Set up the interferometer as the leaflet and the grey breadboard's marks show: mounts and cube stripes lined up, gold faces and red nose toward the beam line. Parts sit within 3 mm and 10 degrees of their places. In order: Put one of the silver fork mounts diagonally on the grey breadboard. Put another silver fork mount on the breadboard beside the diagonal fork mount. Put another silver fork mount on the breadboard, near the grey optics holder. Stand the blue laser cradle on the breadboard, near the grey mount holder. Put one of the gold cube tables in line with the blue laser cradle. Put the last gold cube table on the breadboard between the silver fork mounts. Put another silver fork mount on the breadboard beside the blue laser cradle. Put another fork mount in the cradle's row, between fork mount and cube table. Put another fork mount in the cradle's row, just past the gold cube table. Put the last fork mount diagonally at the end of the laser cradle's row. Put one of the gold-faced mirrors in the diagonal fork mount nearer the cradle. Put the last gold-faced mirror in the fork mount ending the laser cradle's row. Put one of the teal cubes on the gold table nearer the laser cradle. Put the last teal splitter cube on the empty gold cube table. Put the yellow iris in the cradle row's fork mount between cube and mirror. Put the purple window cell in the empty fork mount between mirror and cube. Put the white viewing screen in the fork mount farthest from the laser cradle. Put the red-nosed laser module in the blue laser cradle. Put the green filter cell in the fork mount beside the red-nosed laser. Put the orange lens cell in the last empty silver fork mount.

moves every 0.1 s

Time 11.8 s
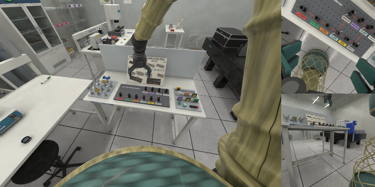C545 R495594389500600500599500512112e534460303

hold
B505500505
B516500516
B531501531
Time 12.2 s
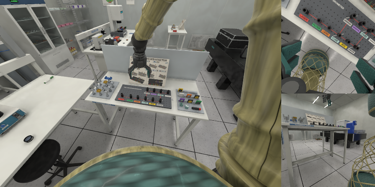C544 R495593389500600501599500512112e535460303

R497503504 B543502544
B550502551
R497501501 B551502551
R499498498 B548502548
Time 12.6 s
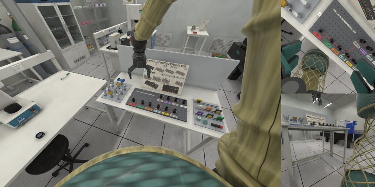C545 R495594389500600500599500512112e536460300

B539502539
B525501525
R502499497
hold
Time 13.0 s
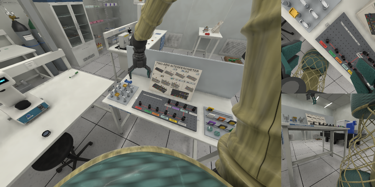C545 R495594388500600499599500512112e534460303

hold
hold
hold
hold
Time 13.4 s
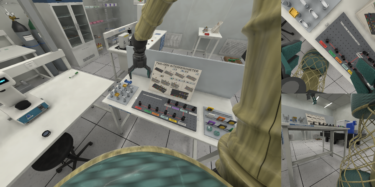C545 R495594388500600500599500512112e534460303

R501498498
hold
hold
hold
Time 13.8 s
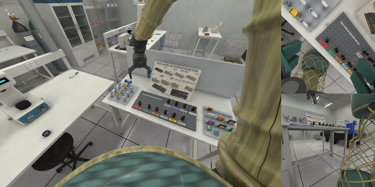C545 R495594389500600500599500512112e534460303

R500494500500499500460
R499489500500498500460
R497488505500496500460
R494492510500493500460
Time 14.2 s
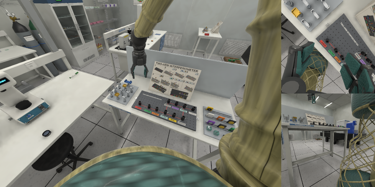C544 R495590390500600500599500516073e535459303

R491504516500490500472
R489516519500488500500
R487525523500485500500
R485529525500482500500
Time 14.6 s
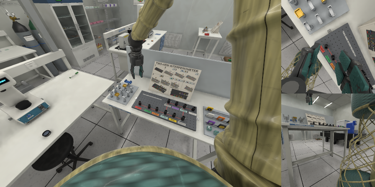C545 R489597399500600499593500537046e535465313

R485531526500482500500
R486530525501482500500
R485530525501482501500
R485530525501482501500
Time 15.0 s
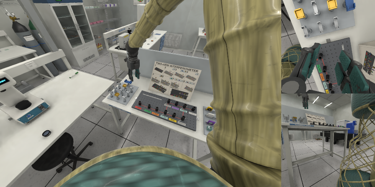C545 R483610410500600499580500560046e534477328

R486531526501482500500
R485530525501482500500
R484530525501481500500
R485530525501481500500
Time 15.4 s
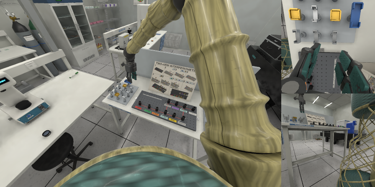C545 R477624421501600499560500580046e532491341

R487532522500482501500
R489532518500484501500
R494531512501488500500
R496527505501491500500
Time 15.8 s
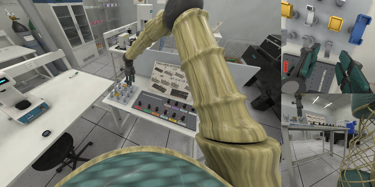C545 R473636427500600499543501590046e531505351

R498521501501495500500
R499514500
R500507500
hold
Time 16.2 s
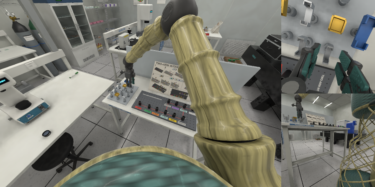C545 R473643428500600500539500592046e530509353

hold
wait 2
R500502500
R500505499
R500510499
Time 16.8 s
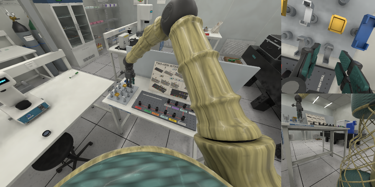C545 R473644428500600500539500592046e530510354

R501514500
R501516500
R500515500
R500511500
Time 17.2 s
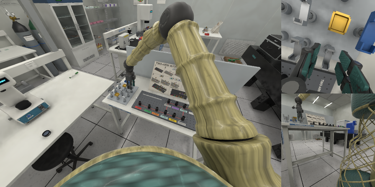C545 R473650428500600500539500592046e528514355

R500506500
R500503500
hold
R499500499
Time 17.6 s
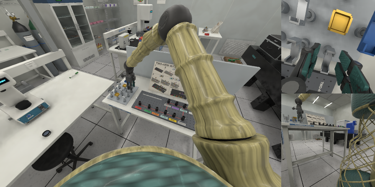C545 R473652428500600500539500592046e528515356

R499499499500500501460
R500499500500500501460
R501500500500500500460
R500500500500500500471
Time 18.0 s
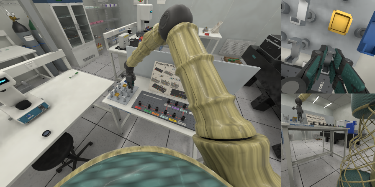C545 R473652428500600500539500592016e529515356

hold
hold
hold
R500495499
R500488499
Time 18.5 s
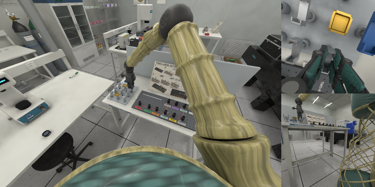C545 R473651428499600500539500592016e529514356

R501476499
R503468498500499500500e510481492
R511467495500496500500e518479491
R521474491500493499500e524479490
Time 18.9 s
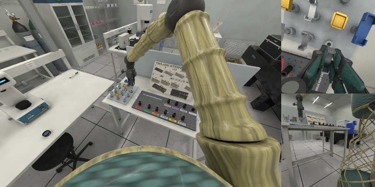C545 R476638426500600500536500593016e533506352

R534482487500491500500e532479491
R543489483499489500500
R548493481499488500500
R549494480500488500500
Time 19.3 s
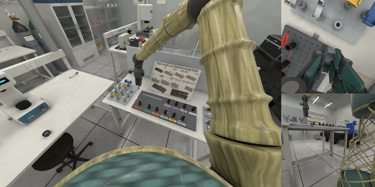C545 R495634419499600500520500598016e549498348

R548493480500488500500
R548493479499488499500
R548493480499488499500
R548494481500488499500
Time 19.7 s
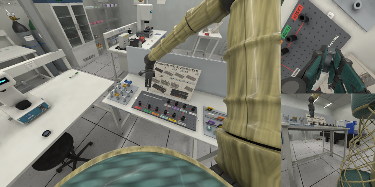C545 R516631411500600500502500600016e567491342

R549494480500488500500
R548493480499488500500e548494481
R549493480499488499500e548496480
R549494480499488499500
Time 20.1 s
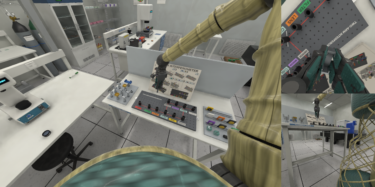C545 R537628402500600500483500599016e587488333

R548493480500489499500
R547494481500489500500
R542498483500489500500
R535504486499491499500
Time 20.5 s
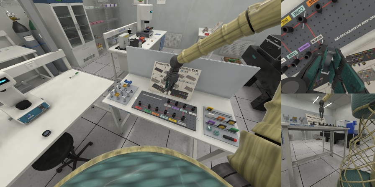C545 R557627394499600501467499594016e606487323

R523514491499494499500
R512521495500497499500
R505522498
R501517500500499500500
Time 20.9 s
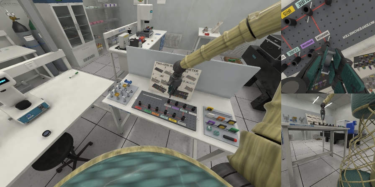C545 R562636392500600500463500593016e610490324

R500510500
R500505500500500500500
hold
hold
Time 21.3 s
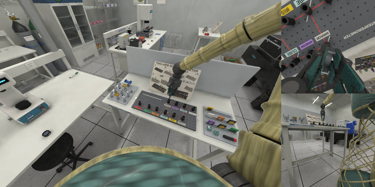C545 R562638392500600500463500593016e609492326

hold
hold
R500503498
R500506496e500502502
R500512497e498505506
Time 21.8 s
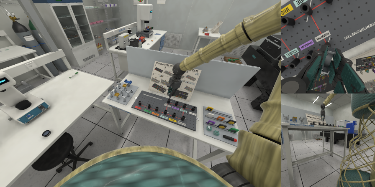C545 R562639392500600500463500593016e609492326

R500518498e496508511
R499522499e494510513
R499522500e493510513
R500516500e495508510
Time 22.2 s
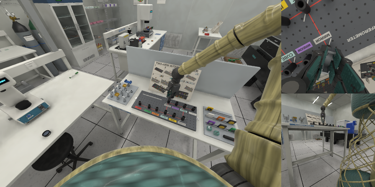C545 R562648391500600500463500593016e607496331

R500509500e497505506
R499504500e498502503
Re498501501
hold
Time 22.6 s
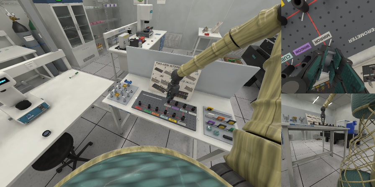C545 R562651391500600500463500593016e606497333

hold
R500501500500501500516
hold
hold
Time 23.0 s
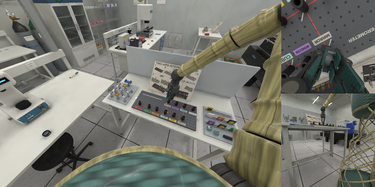C545 R562651391500600500464500593016e606497333

hold
hold
hold
hold
hold
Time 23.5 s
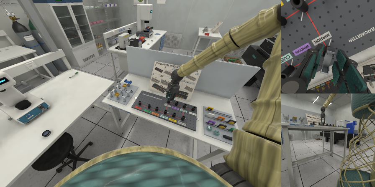C545 R562651391500600500464500593032e606497333

R499498499
R499494499
R500488500500500500514
R500476500
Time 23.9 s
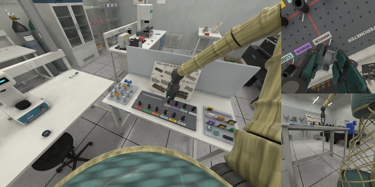C545 R562648391500600500464500593032e607496331

R497467500e509485482
R490467501500503500500e501485486
R480473504500506500500e490486493
R467484507500508499500e475490505
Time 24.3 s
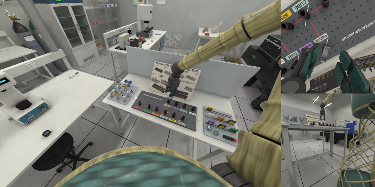C544 R559637392499600500467500594046e606490326

R456492510500510499500
R450497511500511500500
R447498511500511500500
R448499511500512500500
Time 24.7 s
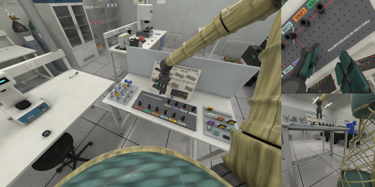C545 R538633396501600500483500599046e588487332

R447499512500512501500
R447499511500511501500
R448499511500512501500
R447499511501512500500
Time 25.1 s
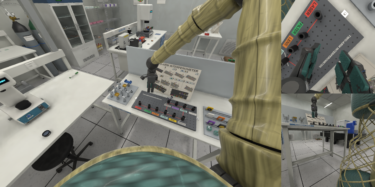C545 R515633401500600500501500600046e568487338

R447499511501512500500e457506510
R447499512500511501500e461508509
R448499512500511501500e460509508
R448499512500512500500
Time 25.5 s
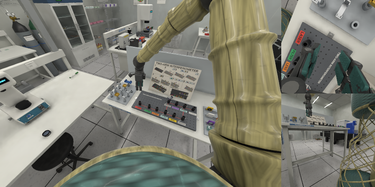C545 R491632406500600500519500598046e549490342

R448499510501512500500
R451502510501511501500
R458506509501509501500
R472516507500507500500
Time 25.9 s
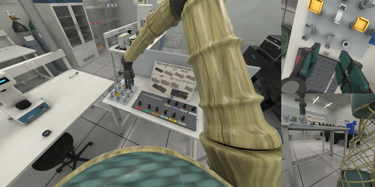C545 R471634411500600500535500594046e532495344

R483523504500505500500
R492521502
R498515500
R501507500
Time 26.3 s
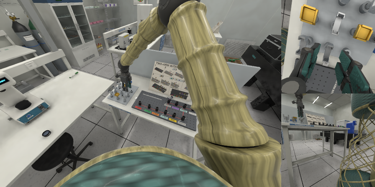C545 R466642412501600500539500592046e525501347

hold
hold
hold
R500502500
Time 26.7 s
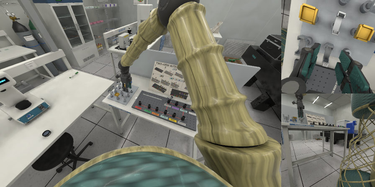C545 R466643412500600500539500592046e525502347

R500505500
R500510500500501500500
R500514500
R499516500
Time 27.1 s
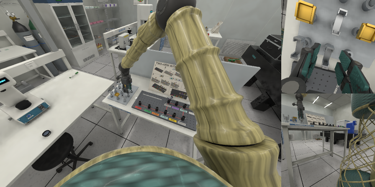C545 R466647412500600500540500592046e524504349

R499515499
R500511499
R500507499
R500503500
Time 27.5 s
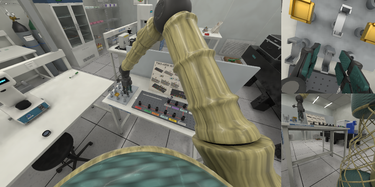C545 R466652412500600500539500592046e523507350

hold
R500500500500500500460
R500500499500500500460
R500500499500500500460
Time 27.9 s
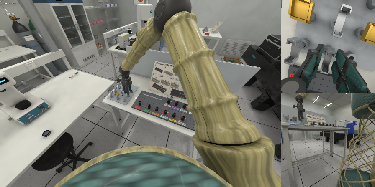C545 R466652412500600500539500592017e523507350

R500499500500500500470
hold
hold
hold
R500494500
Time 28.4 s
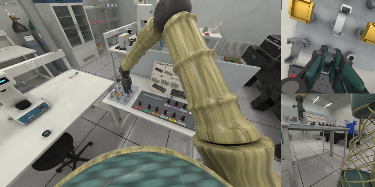C545 R466652412500600500539500592016e523507350

R500486500
R500474500501499500500
R500463499501497500500
R504457498500492500500
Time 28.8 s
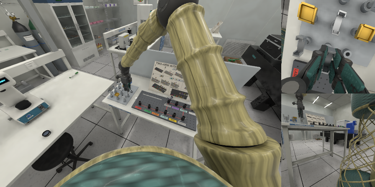C545 R466642412500600500537500593016e525501347

R511458497500487500500e529478491
R524468495500484500500
R536479491499483500500
R545490488499483500500
